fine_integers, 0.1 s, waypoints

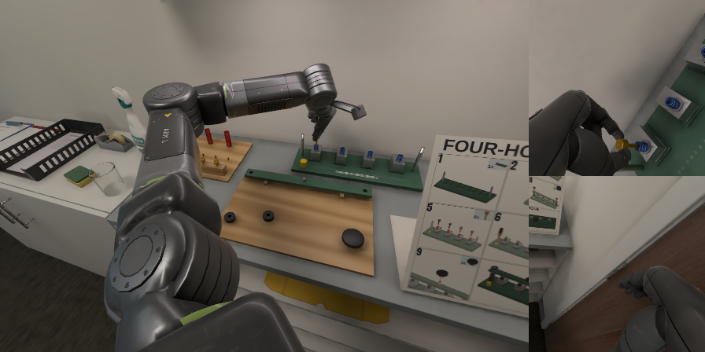R 348 -363 312, 0 0 -100, 100 0 0, 96, tips 15 -12 123, 21 106 124, 4 106 125, -13 107 122, -28 104 102. L 480 559 105, -10 23 -97, -88 -47 -2, 4, tips 15 -33 124, 16 -59 125, 7 -45 63, -10 -43 56, -22 -42 51. Base. Head 62 39. Camera 72 76 493, 31 69 -66, 88 -47 -7
34754,-36255,31157,-22211,-22209,-1,9600,1495,-1196,12309,2111,10564,12424,395,10618,12530,-1254,10668,12163,-2815,10435,10223,48021,55903,10533,-25528,15320,3061,413,1548,-3298,12398,1566,-5909,12539,663,-4513,6271,-974,-4290,5574,-2169,-4161,5124,0,0,0,10852,6837

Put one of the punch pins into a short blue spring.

34777,-36270,31146,-22211,-22211,-3,9600,1493,-1193,12310,2112,10562,12425,394,10616,12531,-1256,10666,12164,-2816,10434,10224,48068,55856,9507,-25519,15326,3056,0,1638,-4228,12090,1698,-4993,12213,659,-4511,6257,-987,-4231,5594,-2083,-4069,5189,12,-50,-8,10824,6832
